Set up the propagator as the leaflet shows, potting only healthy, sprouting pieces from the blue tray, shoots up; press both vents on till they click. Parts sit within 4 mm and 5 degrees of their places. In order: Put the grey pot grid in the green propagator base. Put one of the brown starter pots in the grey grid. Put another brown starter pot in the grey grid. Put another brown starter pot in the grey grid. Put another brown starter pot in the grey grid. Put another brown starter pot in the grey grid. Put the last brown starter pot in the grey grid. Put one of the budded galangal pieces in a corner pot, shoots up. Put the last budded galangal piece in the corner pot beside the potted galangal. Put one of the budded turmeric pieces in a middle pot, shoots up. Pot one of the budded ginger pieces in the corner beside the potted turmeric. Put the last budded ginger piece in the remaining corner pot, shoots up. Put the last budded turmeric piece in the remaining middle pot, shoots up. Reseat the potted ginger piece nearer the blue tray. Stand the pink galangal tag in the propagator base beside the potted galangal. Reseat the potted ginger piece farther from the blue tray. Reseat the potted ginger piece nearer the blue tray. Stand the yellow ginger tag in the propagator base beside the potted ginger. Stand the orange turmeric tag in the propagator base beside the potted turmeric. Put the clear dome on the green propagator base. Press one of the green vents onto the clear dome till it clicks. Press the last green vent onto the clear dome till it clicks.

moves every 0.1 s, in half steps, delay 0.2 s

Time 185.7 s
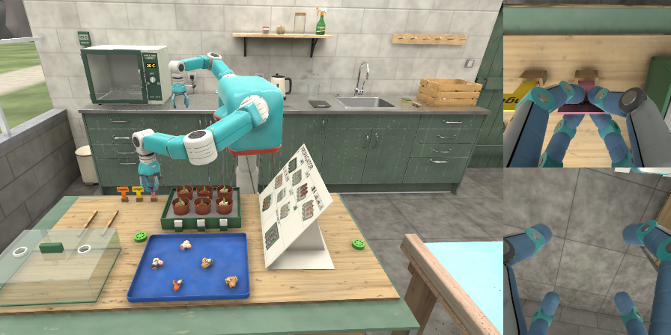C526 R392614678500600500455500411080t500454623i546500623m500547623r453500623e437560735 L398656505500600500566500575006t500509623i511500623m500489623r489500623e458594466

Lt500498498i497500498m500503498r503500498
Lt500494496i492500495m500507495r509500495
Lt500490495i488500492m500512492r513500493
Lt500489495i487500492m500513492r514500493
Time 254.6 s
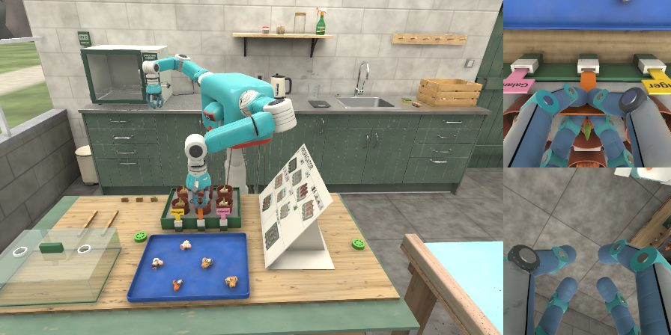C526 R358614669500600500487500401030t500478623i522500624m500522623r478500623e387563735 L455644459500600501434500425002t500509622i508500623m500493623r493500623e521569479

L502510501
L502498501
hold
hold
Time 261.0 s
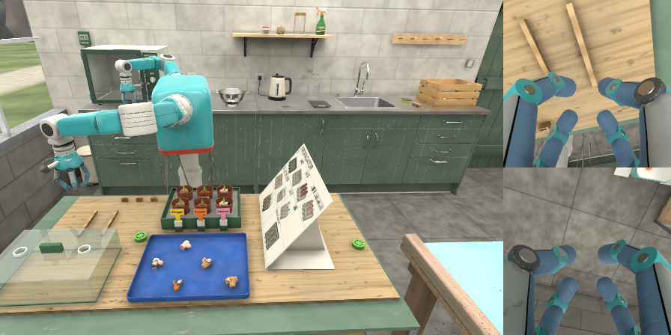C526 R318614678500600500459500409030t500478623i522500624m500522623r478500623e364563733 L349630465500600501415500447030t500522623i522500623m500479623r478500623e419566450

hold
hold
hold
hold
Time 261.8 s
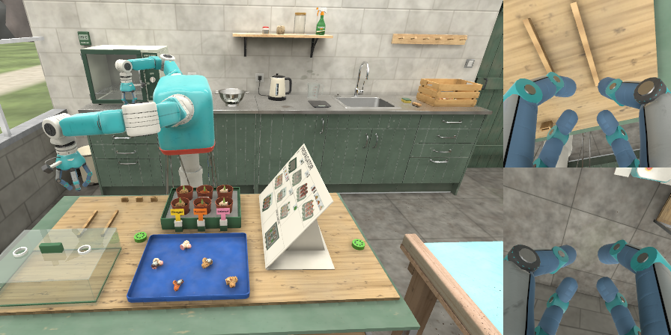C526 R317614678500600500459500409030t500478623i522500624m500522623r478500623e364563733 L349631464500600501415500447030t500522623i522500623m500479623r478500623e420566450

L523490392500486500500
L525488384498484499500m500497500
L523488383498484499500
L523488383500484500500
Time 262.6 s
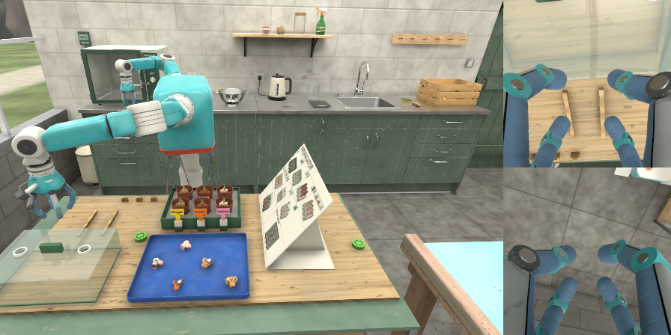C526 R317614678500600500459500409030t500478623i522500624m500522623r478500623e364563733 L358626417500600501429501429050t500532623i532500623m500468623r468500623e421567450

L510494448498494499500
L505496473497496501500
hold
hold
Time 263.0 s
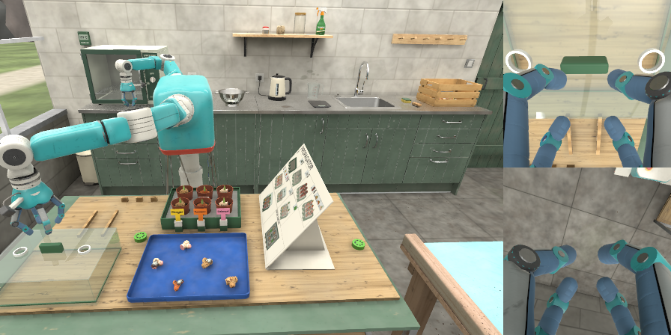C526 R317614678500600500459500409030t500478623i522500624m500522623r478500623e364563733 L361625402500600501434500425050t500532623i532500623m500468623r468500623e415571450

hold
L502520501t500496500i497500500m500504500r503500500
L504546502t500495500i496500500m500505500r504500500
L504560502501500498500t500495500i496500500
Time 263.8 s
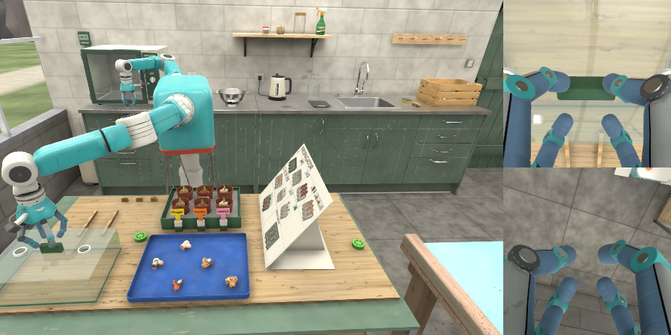C526 R317614678500600500459500409030t500478623i522500624m500522623r478500623e364563733 L362639402501600500434500424038t500525623i527500623m500474623r473500623e415576449

Lt500495500i496500500m500505500r504500500
Lt500495500i496500500m500505500r504500500
Lt500495500i496500500m500505500r504500500
L502498501t500501500i496500500m500505500r504500500
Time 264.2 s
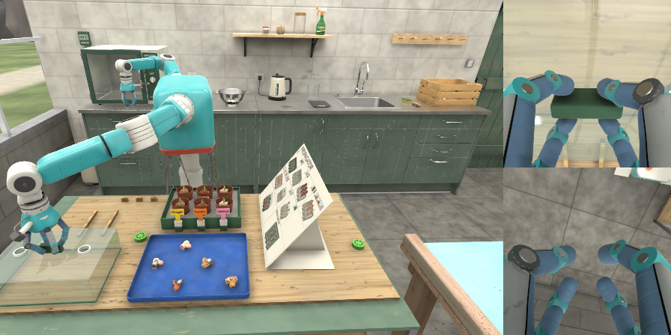C526 R317614678500600500459500409030t500478623i522500624m500522623r478500623e364563733 L362643402500600500434500424027t500520623i523500623m500479623r477500623e415577449

Lt500501499i496500500m500505500r504500500
Li496500500m500500499r504500500
Li501500500r504500500
Li501500500m500499500r504500500
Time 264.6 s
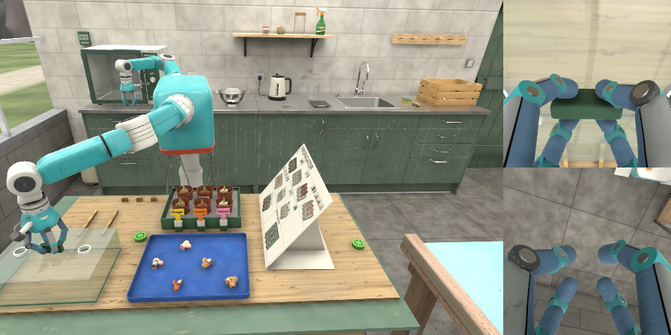C526 R317614678500600500459500409030t500478623i522500624m500522623r478500623e364563733 L362643402500600500435500424023t500520623i519500623m500483624r481500623e415577449

Li498500499m500501500r501500500
Lt500495498i490500496m500509497r507500496
Lt500490495i483500492m500516492r514500492
L503492499t500487493i480500489m500519489r519500489
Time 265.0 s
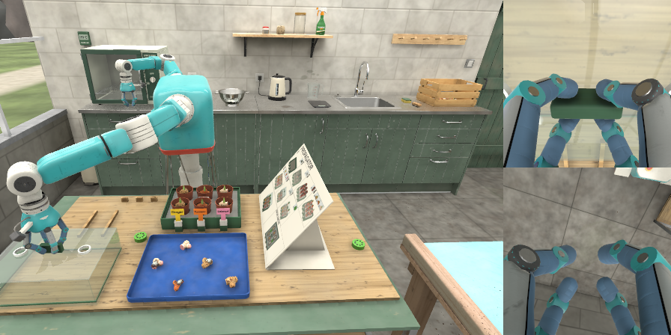C526 R317614678500600500459500409030t500478623i522500624m500522623r478500623e364563733 L362643402500600500434500424023t500520623i519500623m500483623r483500623e415577449

L501464498t500488494i481500490m500517490r517500490
L500434500t500489495r517500491
L502428501r516500491
L502442501
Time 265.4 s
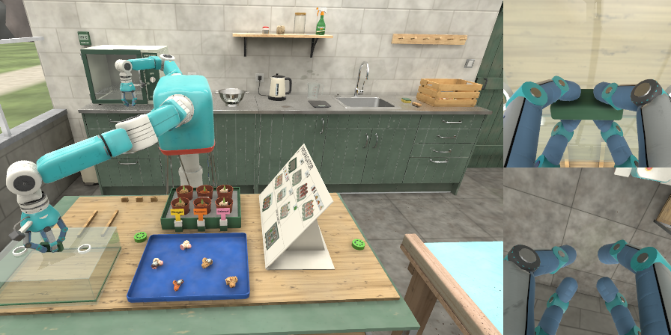C526 R317614678500600500459500409030t500478623i522500624m500522623r478500623e364563733 L362638402501600500435500424018t500517621i517500622m500485622r485500622e416574449

L500464500
hold
hold
hold
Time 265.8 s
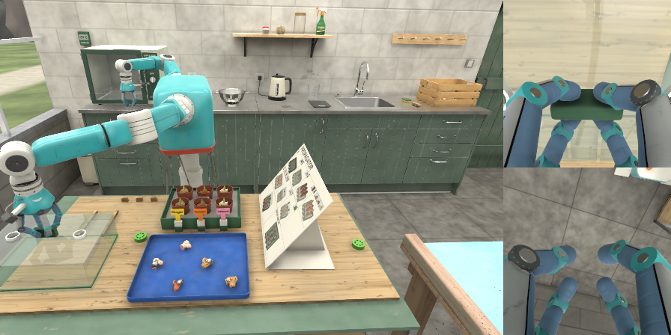C526 R317614678500600500459500409030t500478623i522500624m500522623r478500623e364563733 L362629402500600500435500424018t500517622i517500622m500485622r485500622e416572450

hold
hold
B494500502
B482500504
B470500507
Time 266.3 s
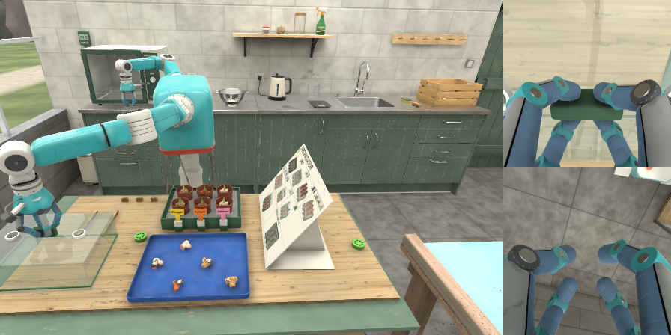C526 R317614678501600500460500408030t500478623i522500624m500522623r478500623e364563733 L362629402501600500435501424018t500517622i517500622m500485622r485500622e417572450

B460500508
B451501511
B444501514
B439500519
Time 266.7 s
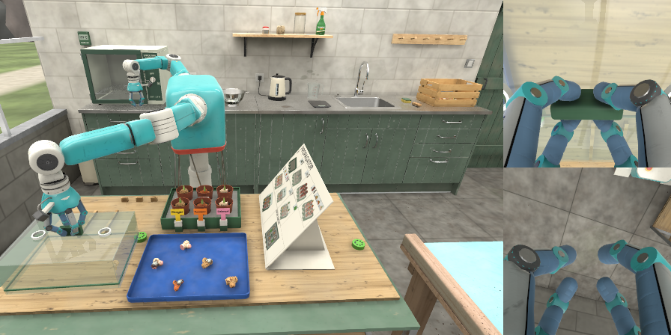C526 R333614679500600500462500408030t500478623i522500624m500522623r478500623e378563736 L384629405501600500436500423018t500517622i517500622m500485622r485500622e438572454

B437500521
L506494501 B438501519
R500498500 B442502520
B447501521
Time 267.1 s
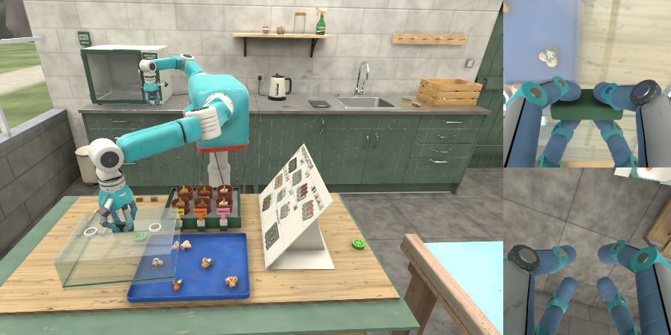C526 R357613682500600500465500406030t500478623i522500624m500522623r478500623e399563741 L419629410500600500440500420018t500517622i517500622m500485622r485500622e470572461

B455501522
B466502519
B478502517
L491498500 B489502515
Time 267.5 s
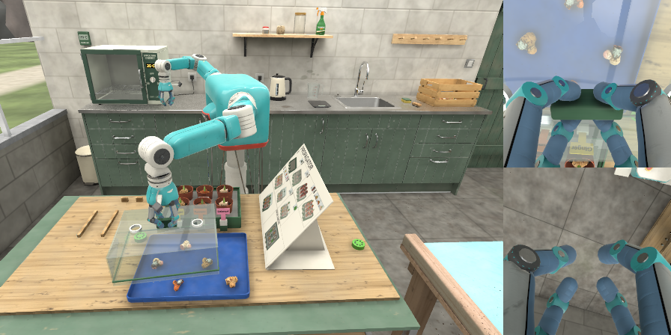C526 R374613685500600500468500405030t500478623i522500624m500522623r478500623e414563745 L444628415500600500442500419018t500517622i517500622m500485622r485500622e492572467

R494500499
hold
hold
hold
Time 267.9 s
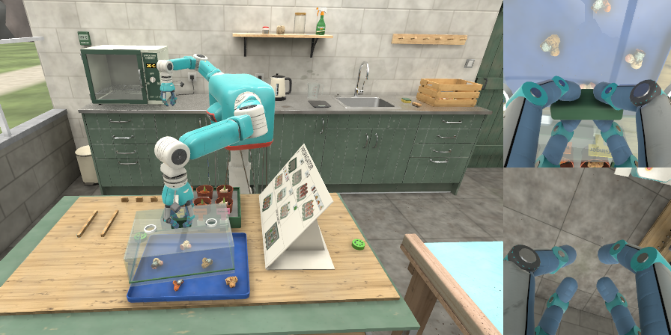C526 R373614683500600500470500404030t500478623i522500624m500522623r478500623e413563744 L450629414501600500444501417018t500517622i517500622m500485622r485500622e498572468

hold
hold
hold
hold
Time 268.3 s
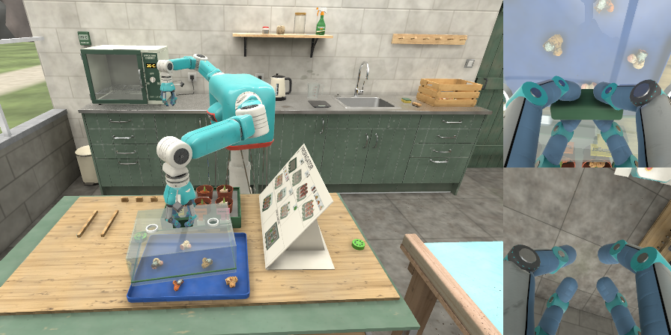C526 R374614683500600500471500404030t500478623i522500624m500522623r478500623e413563744 L451629414500600500444500417018t500517622i517500622m500485622r485500622e499572468

hold
L502466505 B500500500
L500436516
L502420542500502500500
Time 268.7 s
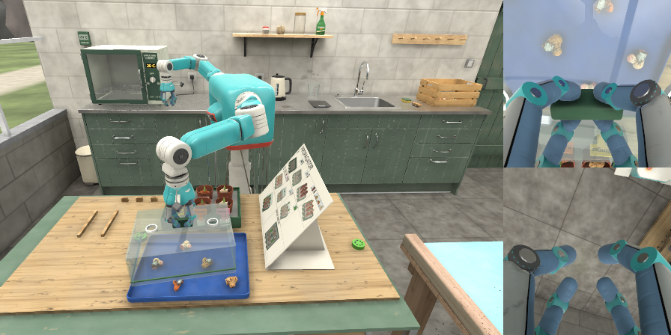C526 R374614683500600500471500404030t500478623i522500624m500522623r478500623e413563744 L451627415500600500444500417018t500517622i517500622m500485622r485500622e499571468

L505422571500506500500m499517491r515500492
L507442592500506500500m499517491
L507466609500506500500m499517491
L506484615m499517491
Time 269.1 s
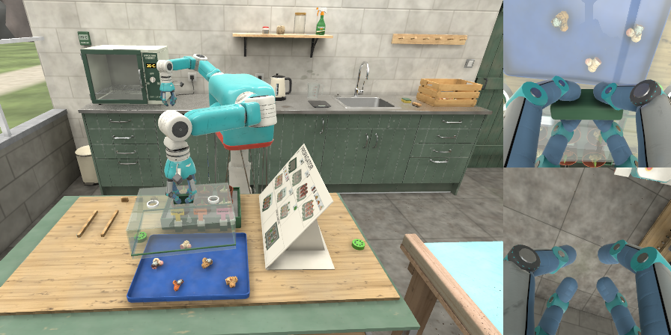C526 R374614683500600500471500404030t500478623i522500624m500522623r478500623e413563744 L451612429501600499441500419018t500517622i517500622m500485622r485500622e509562471

L505492617502504501500m499517491
L505498617502506501500m499517491
L507498617502506501500m499517490
L507498617502506501500m498517490
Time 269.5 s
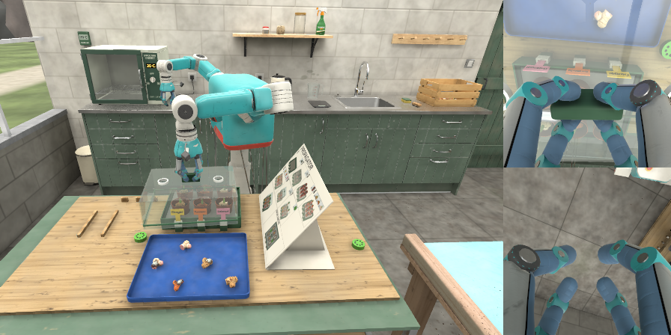C526 R374614683500600500471500404030t500478623i522500624m500522623r478500623e413563744 L452610454501600499438499421018t500517622i517500622m500486622r485500622e520554477

L506498615m498517490
L504504609503504499500m498517490
L504514593503506499500m498517490
L501524560m498517490
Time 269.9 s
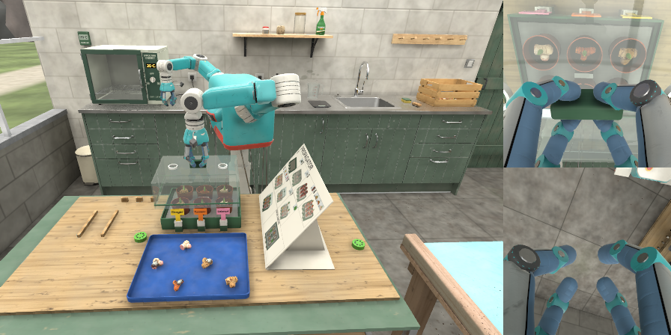C526 R374614683500600500471500404030t500478623i522500624m500522623r478500623e413563744 L453611479501600499435500424018t500517622i517500622m500486622r485500622e525550480

L502528530m498517490
L500516512m498517490
L501502503m498517490
Lm498517490
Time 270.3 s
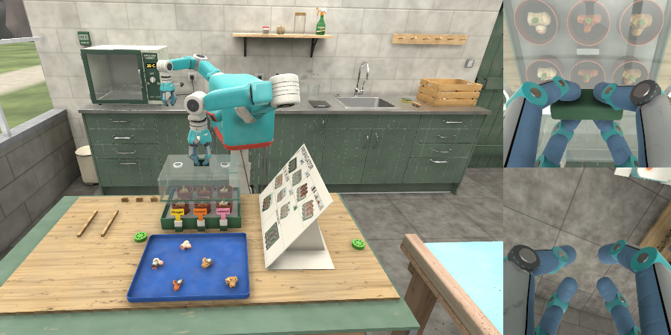C526 R374614683500600500471500404030t500478623i522500624m500522623r478500623e413563744 L453617487501600500434500425018t500517622i517500622m500486622r485500622e524551480

L502496501m498517490
L502502501m498517490
L500526500504502497500m498517490
L498552499505502496500m498517490
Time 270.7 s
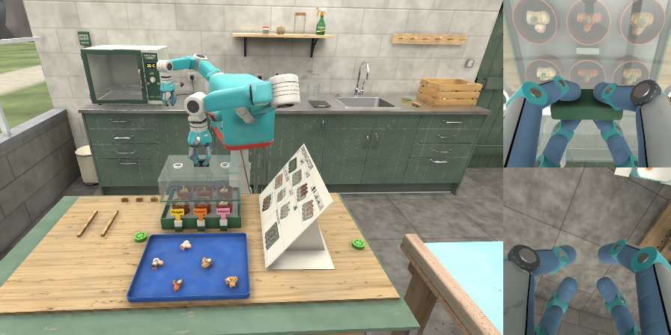C526 R374614683500600500471500404030t500478623i522500624m500522623r478500623e413563744 L453618487501600500434500425018t500517622i517500622m500486622r485500622e524551480

L498556499505502496500m498517490
L500544500m498517490
L498522499501500498500m498517490
L496504495m498517490
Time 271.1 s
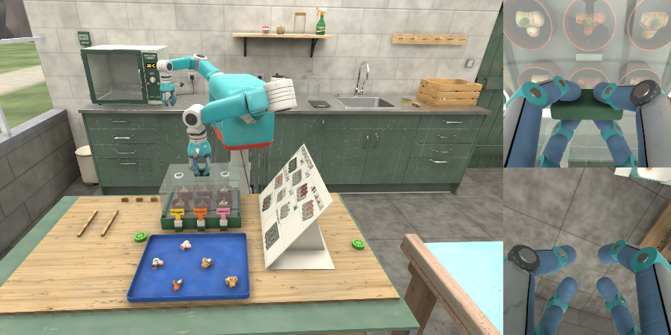C526 R374614683500600500471500404030t500478623i522500624m500522623r478500623e413563744 L453629487504600503433505426018t500517622i517500622m500486622r485500622e519554476

L496498495m498517490
L498500499499500502500m498517490
L503506504495500504500m498517490
L505510507493500505500m498517490
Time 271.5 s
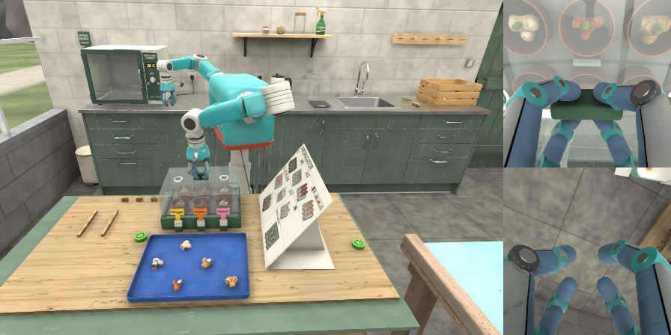C526 R374614683500600500471500404030t500478623i522500624m500522623r478500623e413563744 L452631486504600503433505426018t500517622i517500622m500486622r485500622e518556476

L507508508m498517490
L506506506497500501500m498517490
Lm498517491r515501493
Lm498517491r515501493
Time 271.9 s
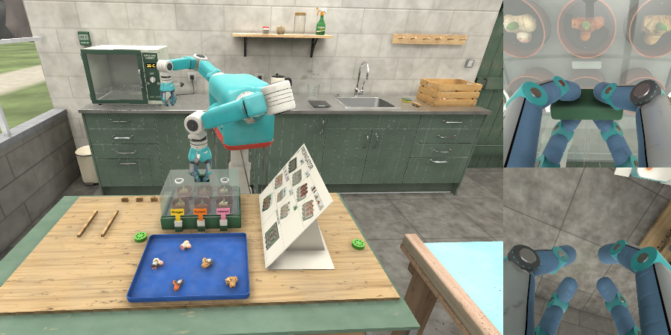C526 R374614683500600500471500404030t500478623i522500624m500522623r478500623e413563744 L453633488501600499433501426018t500517622i517500622m500486622r485500622e519555476

Li481501490m498516491r515501493
Li481501490m498517490r515501492
L502500501t500491496i486501493m498513493r511501494
Lt500497499i495500498m499505498r504500498
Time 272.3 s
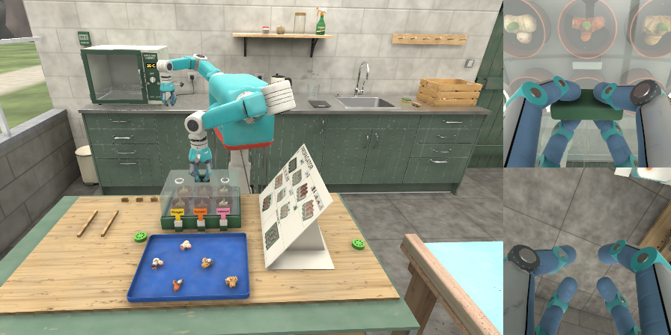C526 R374614683500600500471500404030t500478623i522500624m500522623r478500623e413563744 L453633488501600499433500426018t500517622i517500622m500486622r485500622e519555476

L502498501t500501500i501500500m500499500r499500500
Lt500502500i502500500m500498500r498500500
L502496501t500503500i503500500m500497500r497500500
L502486501t500504500i504500500m500496500r496500500
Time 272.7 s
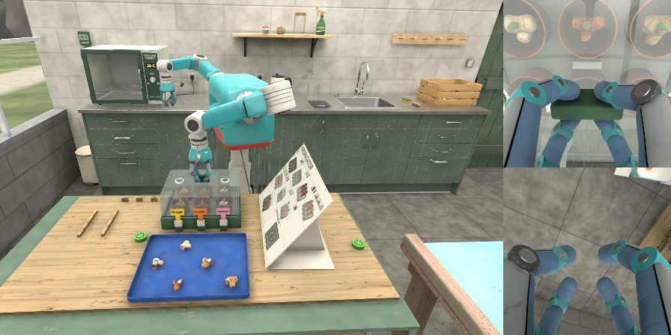C526 R374614683500600500471500404030t500478623i522500624m500522623r478500623e413563744 L453633488502600499433500426021t500519622i519500623m500484622r484500622e519555476

L500472500t500514500i513500500m500484500r484500500
L489456492500502500500t500519500i519500500m500480500r480500500
L474450477500504500500t500514501i515500501m500483501r483500501
L446462452502508501500
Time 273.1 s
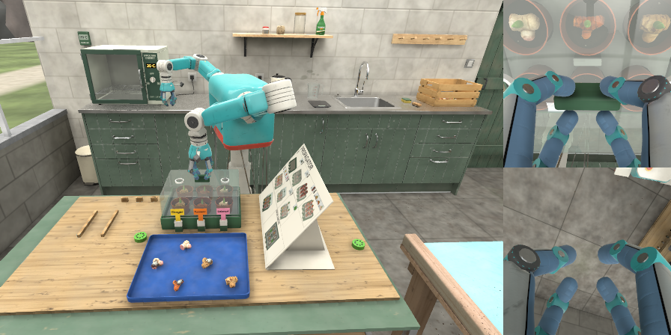C526 R374614683500600500471500404030t500478623i522500624m500522623r478500623e413563744 L452628487502600499433501426045t500531622i529500623m500472623r472500622e520554477

L421476432502510501500i503500500
L410488423499512502500e424550468
L407494420499512502500e416546475
L409500421499512502500
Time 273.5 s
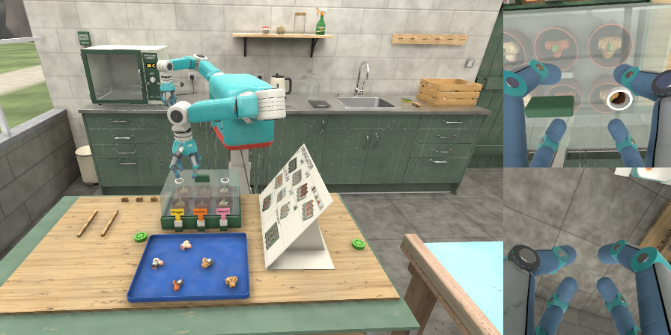C526 R374614683500600500471500404030t500478623i522500624m500522623r478500623e413563744 L437622474501600500428501431062t500538623i537500623m500463623r463500623e508562471

L411508422497512501500
L413528425497512501500
L421550432499512502500
L435574444499512502500
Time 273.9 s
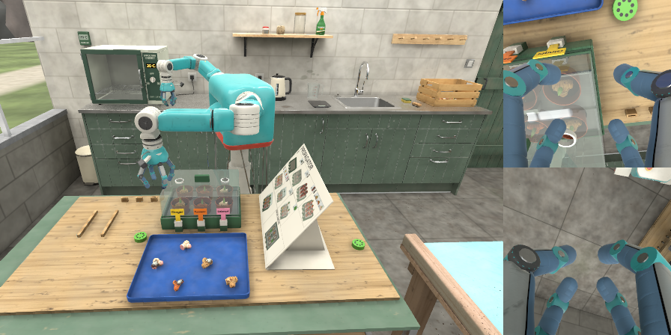C526 R374614683500600500471500404030t500478623i522500624m500522623r478500623e413563744 L417625456501600500422501438062t500538623i537500623m500463623r462500623e488573468

L451592455497512501500
L471602470497508501500
L484598484499506502500
L495580493
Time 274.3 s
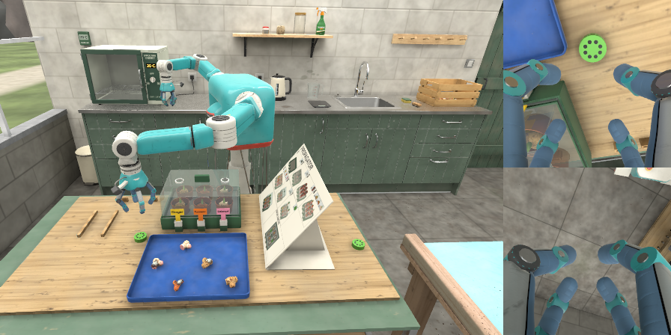C526 R374614683500600500471500404030t500478623i522500624m500522623r478500623e413563744 L405644447501600501417501444062t500538623i537500623m500463623r462500623e472584471

L500554496
L501526498
hold
hold
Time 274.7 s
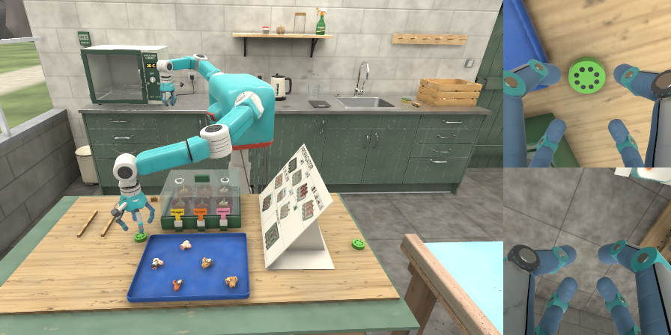C526 R374614683500600500471500404030t500478623i522500624m500522623r478500623e413563744 L404657445500600501416501446062t500538623i537500623m500463623r462500623e470591472

hold
L502522501t500495500i495500500m500505500r505500500
L502548501497500501500
L504550502t500495500m500505500r505500500
L504538502t500495500i495500500m500506500r505500500
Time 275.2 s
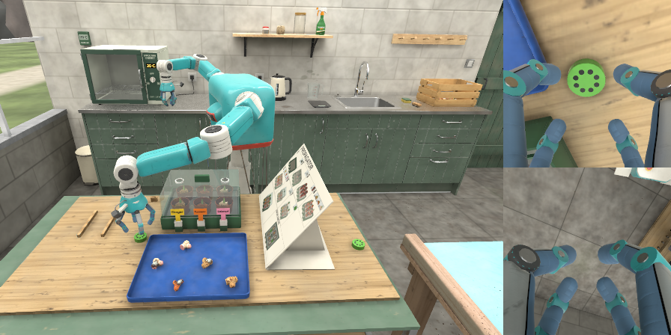C526 R374614683500600500471500404030t500478623i522500624m500522623r478500623e413563744 L404661445500600500416500446058t500536623i536500623m500464623r464500623e469594473

L502520501t500495500i495500500m500505500r505500500
Lt500495500i495500500m500506500r505500500
Lt500495500i495500500m500506500r505500500
Lt500495500i495500500m500506500r505500500
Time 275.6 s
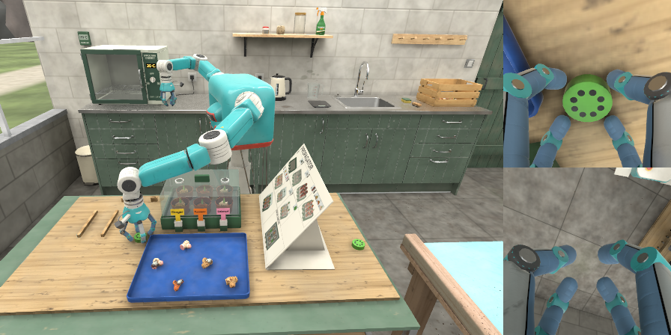C526 R374614683500600500471500404030t500478623i522500624m500522623r478500623e413563744 L404668445500600499416500446045t500529623i530500623m500470623r470500623e469596474

Lt500495500i495500500m500506500r505500500
Lt500500499i499500500m500501500r505500500
Lt500495498i494500498m500508497r506500498
Lt500488495i484500493m500518492r516500493
